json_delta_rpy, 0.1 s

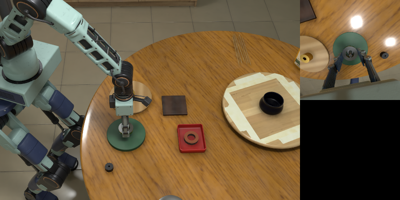R 458 -32 60, 1 0 -100, 38 -93 0, 55. Base. Camera 786 -791 1224, -19 61 -77, 95 32 2

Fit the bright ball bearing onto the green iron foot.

{"arm": {"position": {"x": 0.6, "y": -0.9, "z": -3.7}, "grip": 0.33}}
